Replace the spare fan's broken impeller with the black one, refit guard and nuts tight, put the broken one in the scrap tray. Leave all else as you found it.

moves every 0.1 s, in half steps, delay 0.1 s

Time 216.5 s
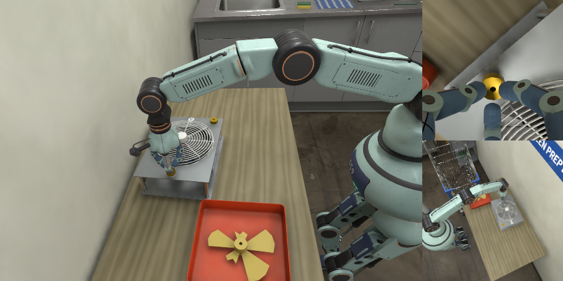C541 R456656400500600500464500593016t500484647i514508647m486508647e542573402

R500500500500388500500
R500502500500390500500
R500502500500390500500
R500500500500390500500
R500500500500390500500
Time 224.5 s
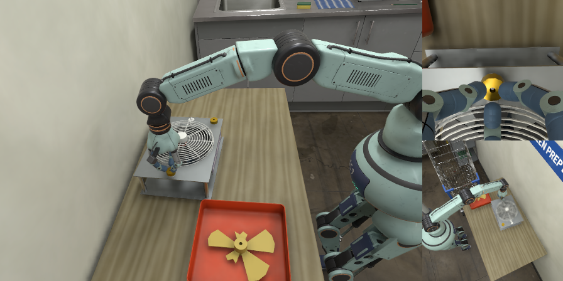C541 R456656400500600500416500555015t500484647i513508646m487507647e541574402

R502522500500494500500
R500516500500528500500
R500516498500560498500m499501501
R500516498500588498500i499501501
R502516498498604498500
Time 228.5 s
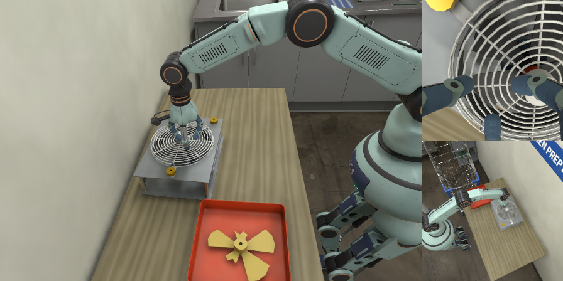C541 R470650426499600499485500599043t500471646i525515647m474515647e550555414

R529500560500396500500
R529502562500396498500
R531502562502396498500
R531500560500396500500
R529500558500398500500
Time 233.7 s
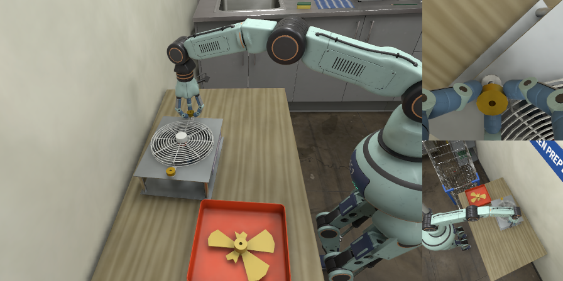C541 R468657472500600500514500401024t500480646i517510645m483510645e546578438

R500504500
R500510500
R500514500
R500512500
hold
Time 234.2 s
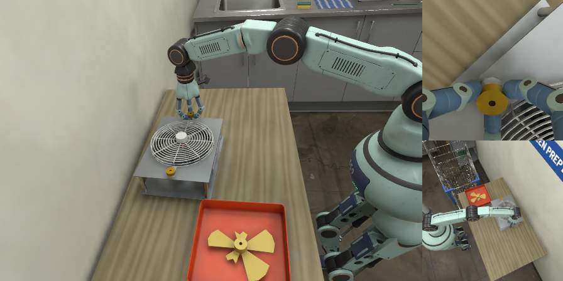C541 R468659472500600500514500401024t500480646i517510645m483510645e546578438

hold
hold
R500504500i493493496m506495497
R500508500
R500510500
R500508500500502500500
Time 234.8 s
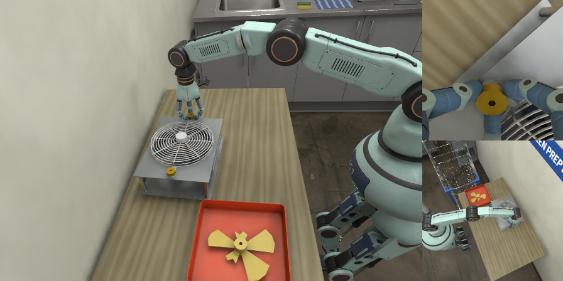C541 R468661472500600500514500401024t500480646i518510645m483509645e546579438

R500504500500518500500t500504498i496496498m503497498
R500504502500538500500t500505498i495495497m504497498
R500504502500560500500t500506498i493495497m505496498
R500504500500574500500t500507497i492494496m506495497
R500504500498566500500
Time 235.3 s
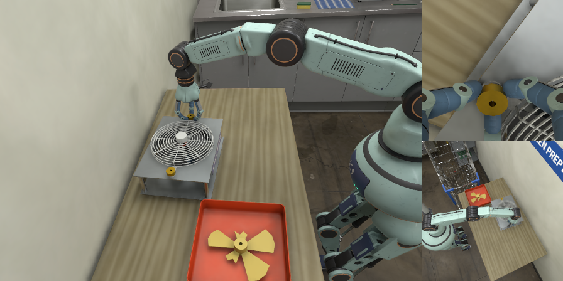C541 R468661472500600500487500401024t500480645i518510645m483510645e546579438

R500504500498550498500
R500502500500528498500
hold
hold
Rt500505498i493497497m504495498
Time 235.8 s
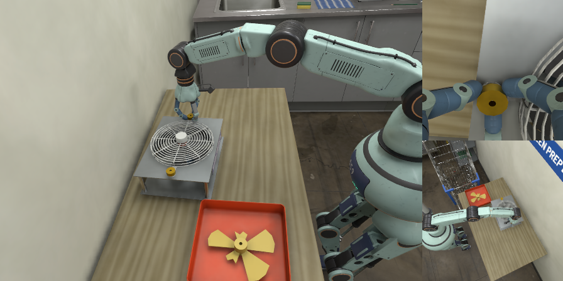C541 R468661472500600500451500413024t500480645i519508645m483510645e546580438

Rt500502499i498499499m501498499
Rt500499500i501501500m499501500
Rt500497500i502501500m498501500
Rt500498500
R500502500
Ri502502500
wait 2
Ri502502501
R500498500
R500494500i502503501
R500488498i502503501
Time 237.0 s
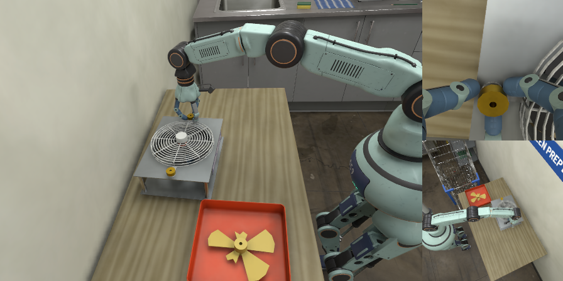C541 R468662472501600500451500413029t500477645i521509645m481512645e546580438

R500478498
R500472500i500499500
R500476502i499499500m499500500
R500484502t500498501i500500501m498501501
R500492500i500502501m497501501
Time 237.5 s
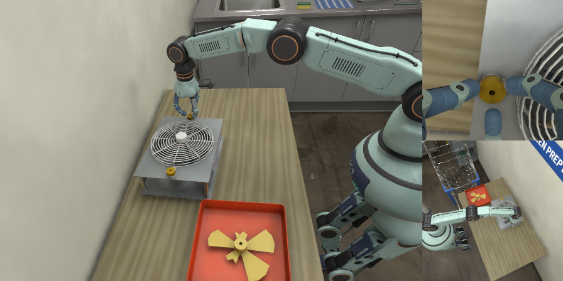C541 R468656472500600500451500413030t500477645i522510646m481512645e547577438

Rt500498501
hold
Rt500499500
R500500500500498500500t500505500i495498500m504498500
R500500500500490500500t500505500m508495500
R500500500500478500500t500505500i495497500m505497500
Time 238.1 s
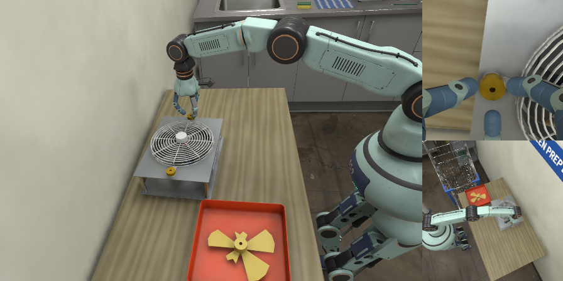C541 R468655472500600500453500412029t500478647i520511647m480511646e547577438

R500502500500458500500t500505500i495497500m504498500
R500502500500436500500t500505500m503498500
R500502500500416500500t500508496i489494494m511494495
R500502500500404502500t500502500i498499500m502499500
R500502500500400502500t500508496i489493494m510494494
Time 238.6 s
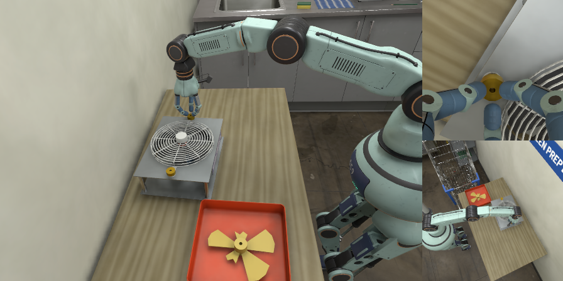C541 R468655472500600500498500400012t500485646i512507646m488507645e547577438

R500500500500400500500t500496502i503502502m497502502
R500502500500410500500t500497502i504502502m496502503
R500502500500424500500
R500500500500448500500
R500502500500468500500m499501500
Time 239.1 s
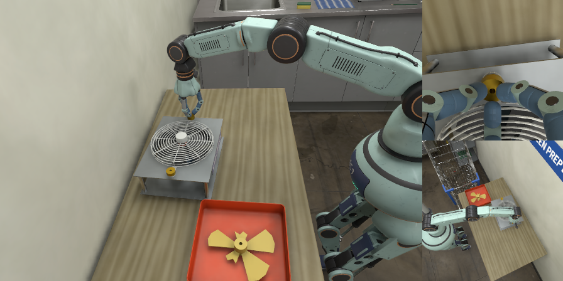C541 R468656472500600500574500433012t500485646i512507646m488507646e547577438

R500508500500484500500
R500514500500500500500
R500510500500528500500
R500508500500558500500
R498508500500586500500m499500501
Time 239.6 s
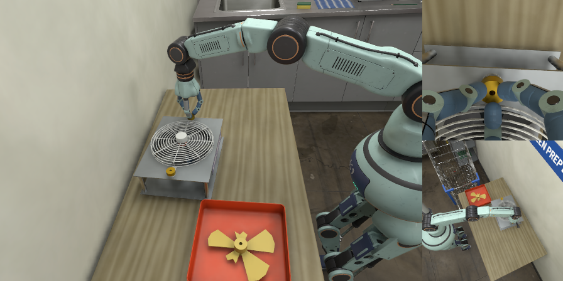C541 R468657472500600500578500438013t500485647i513506646m488508646e547578438

R498508500500604500500i501502501
R500508500500610500500
R500508502500612498500i501503501m498500501
R500508502500612498500
R500508500500612500500i501503502
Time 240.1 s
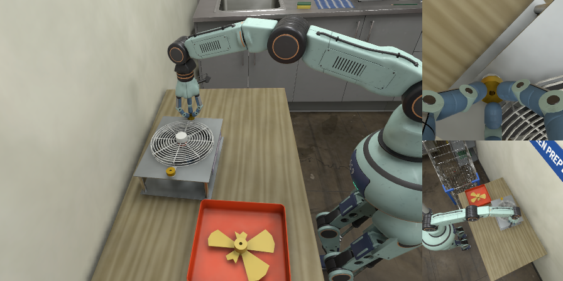C541 R468657472500600500498500400014t500485647i513506646m488508646e547578438

R500508500500612500500
R500508500500614500500i501503502m497499502
R500508500498614498500
R500508502498612498500i502504502
R500510502500612498500
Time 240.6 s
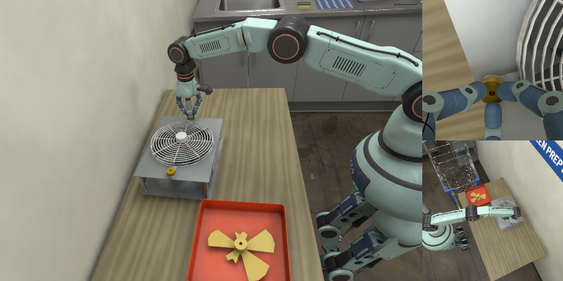C541 R468657472500600500413500451014t500485647i512507646m487508647e547577438

R500510500500614500500
R500510500500614500500
R500510500498614498500
R500510500498612498500m496499501
R500510500500612500500
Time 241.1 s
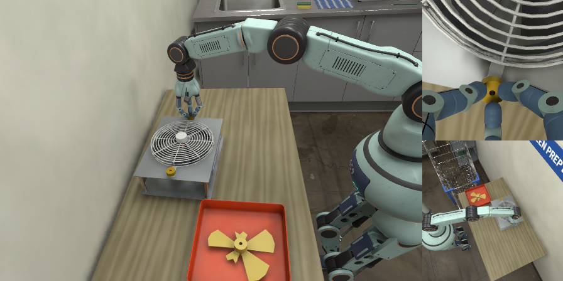C541 R468657472500600500414500550014t500485647i512507647m488508647e546578438

R500510500500614500500i503504501
R500510500498614498500
R500508500498612498500
R500508500500612500500
R500508500500612500500i503503502m496500502
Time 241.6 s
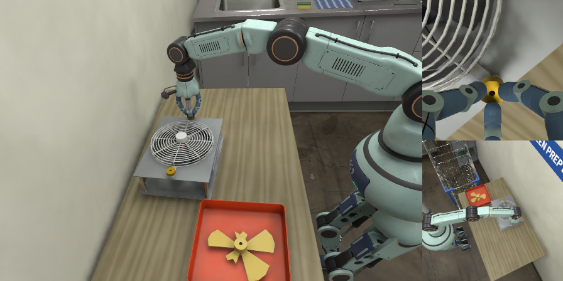C541 R468657472500600500499500600014t500485647i513508646m487507646e546578438

R500508498498614500500
R500508500498614500500
R500508500500612498500i503502502
R500508498500612498500
R500508498500610500500i501500500m495500502
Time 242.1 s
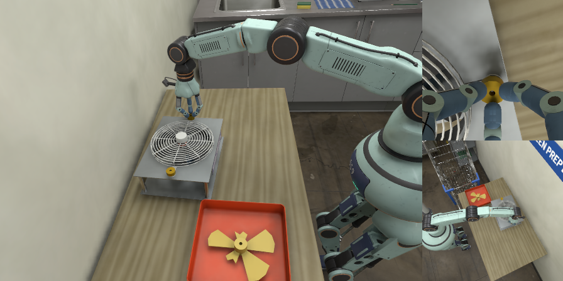C541 R468657472500600500586500551015t500485647i514509647m487507646e546578438

R500508500500596500500i498498499
R498508500500574500500
R498508500500542500500
R498508500500516500500
Rm494501503
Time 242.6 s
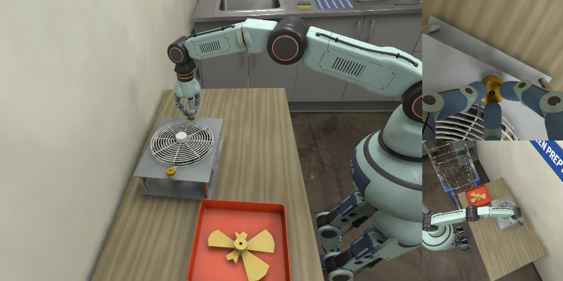C541 R468657472500600500598500480015t500485647i514509647m488507646e547578438

hold
hold
R498500500
R498494500500496500500
R500494498500472500500m494501502
R500494498502444500500m500500499
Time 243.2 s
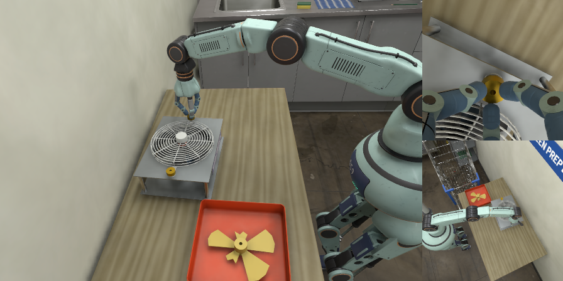C541 R468656472500600499598500482017t500485647i513508647m483508649e547578438

R500494500502416500500m504500499
R500496500500400500500m504500499
R500498502498392500500m503500499
R500500502500390500500
R500502500500390500500
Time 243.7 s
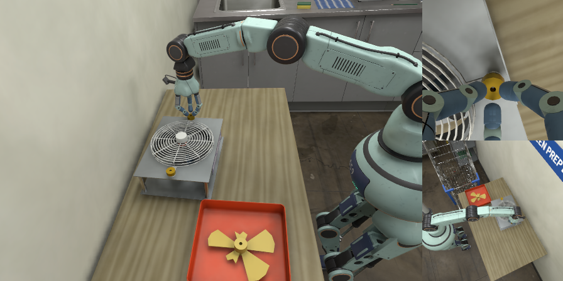C541 R468655472500600500578500563016t500485647i513508647m486508647e547577438

R500500498500390500500
R500500500500390500500
R500500500500390502500
R500502500500390500500
R500500500500390500500
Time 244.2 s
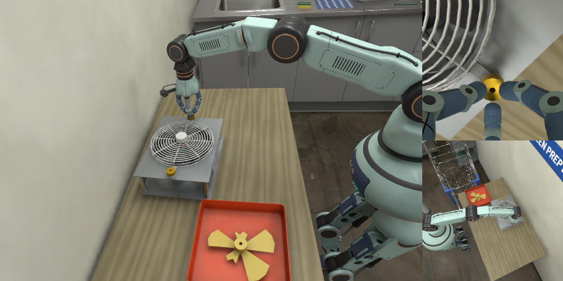C541 R468655472500600500475500597015t500485647i513508647m486508647e547577438

R500500500500390500500
R502500500500388500500
R500500500500390500500
R500500500500390500500
R500502500500390500500
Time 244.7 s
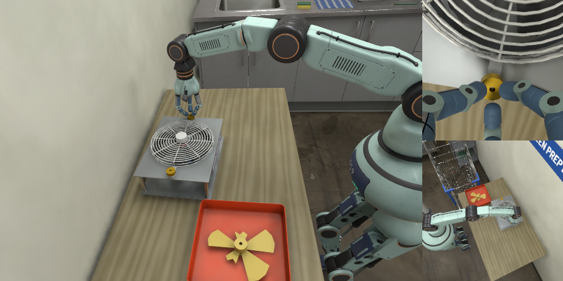C541 R468655472500600500407500537015t500485647i513508647m486508647e547577438

R500500500500390500500
R500500500500388500500
R500500500500388500500
R500502500500390500500
R500500500500392500500
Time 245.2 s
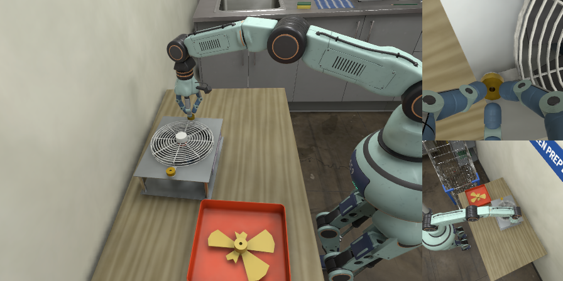C541 R468655472500600500428500431015t500485647i513508647m486508647e547577438

R500500500502390500500
R500500500502390500500
R500500500500390500500
R500500500500390500500
R500502500500390500500
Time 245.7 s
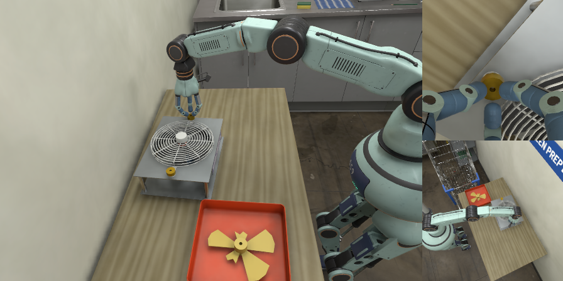C541 R468655472500600500513500401015t500485647i513508647m486508647e547577438

R500502500500392500500
R500504500500408500500
R500504500500428502500
R500510500500460500500
R500514500500490500500
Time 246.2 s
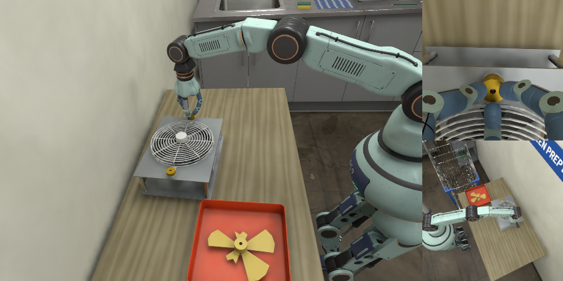C541 R468656472500600500582500442015t500485647i513508647m486508647e547577438

R500512500500526500500
R500506500500558500500i499499500
R500506500500584500500m500499500
R498506500500604500500i499500500
R498506500500610500500
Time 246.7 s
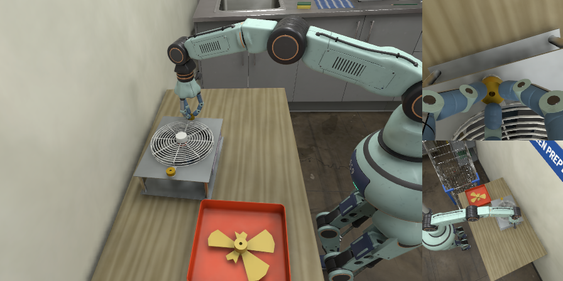C541 R468657472500600500548500413015t500485647i514507647m487508647e547578438

R498506500500612500500
R498506500500612500500
R498506500500614500500
R500506500498614500500m500498500
R500506502498614500500i498501500
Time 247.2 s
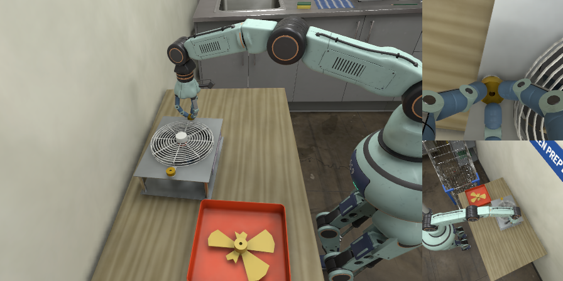C541 R468657472500600500449500414015t500485647i514507647m487508647e546578438

R500506502500614500500i498501499
R500506500500612498500
R500506500500612498500
R500506502500614500500m501498499
R500506500500612500500
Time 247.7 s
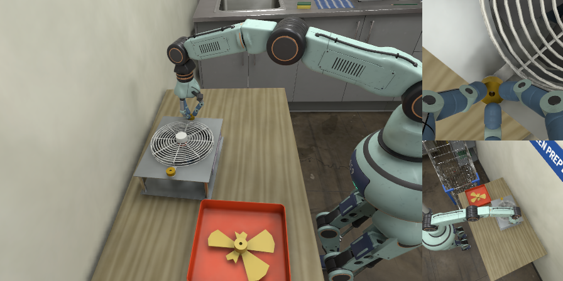C541 R468657472500600500401500511015t500485647i514508646m487508647e546578438

R500506500498612500500
R500506500498612500500
R502506500500614500500
R502506500500614498500
R500506500500612498500m501497500
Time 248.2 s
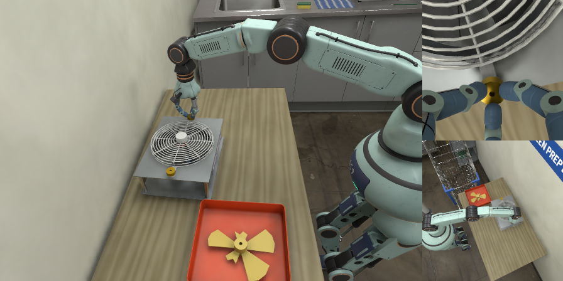C541 R468658472500600500450500586015t500485646i514508646m487509646e547578438

R500506500500612500500t500499500i497499500
R500506500500614500500
R500506500498614500500
R500506498498614500500
R500506498500612500500
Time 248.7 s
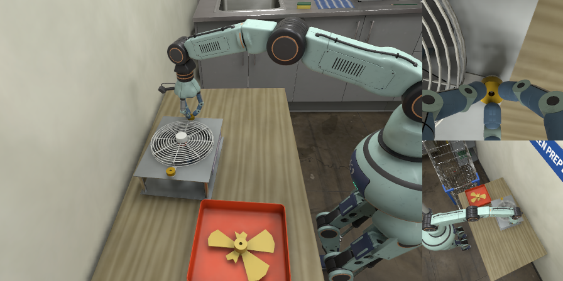C541 R468657472500600500558500582015t500484646i513508647m486508647e546578438

R500506498500614500500
R500506498500612500500
R498506498498610500500i498499499
R498506498498596500500
R498506498500576500500m501498499
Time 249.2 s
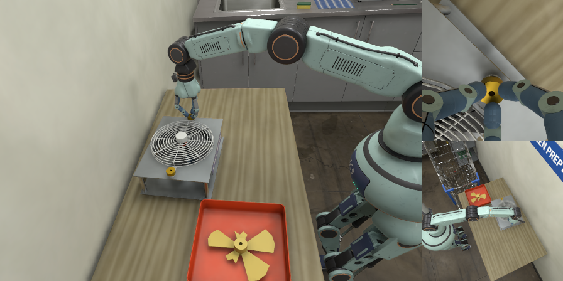C541 R468658472500600500600500504015t500484647i513508647m487508647e547578438

R498506498500544500500
Ri497500499
Rm501498499
Rt500501500
hold
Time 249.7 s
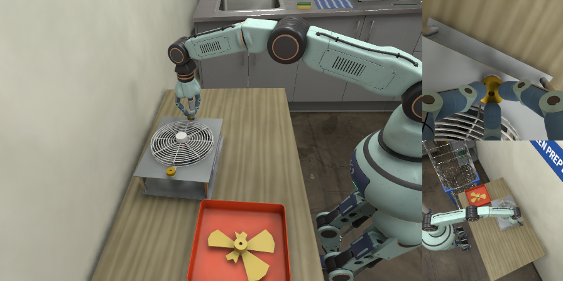C541 R468658472500600500598500478015t500485646i513508647m486507647e547577438

R498498500
R498492500500496500500m502498499
R498490500500474500500
R498492498500444500500i498499499m501500500
R500496500500418500500i501500500
R500498500500400500500i502500501m499502501
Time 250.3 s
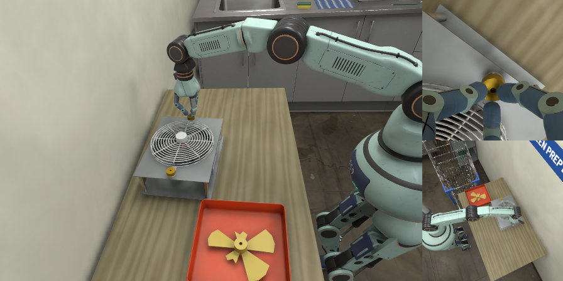C541 R468656472500600500600500507012t500485646i511507646m488506646e547577438

R502498500500390500500
R500500500500390500500
R500500500500390500500
R500502500500390500500
R500500500500390500500
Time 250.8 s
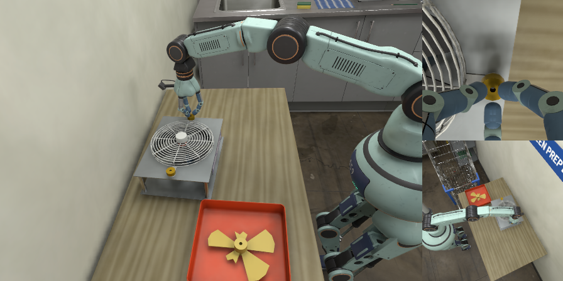C541 R468656472500600500546500589014t500485646i513508647m487508647e547577438

R500500500500388500500
R500500500500390500500
R500500500500390500500
R500500500500390500500
R500500500500390500500
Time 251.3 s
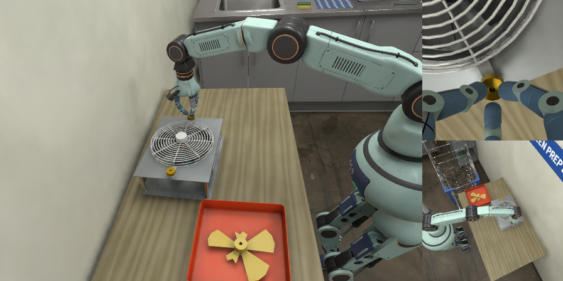C541 R468656472500600500438500578014t500485646i513508647m487508647e547577438

R500500500500390500500
R502500500500390500500
R502500500500390500500
R500500500500390500500
R498502500500390500500
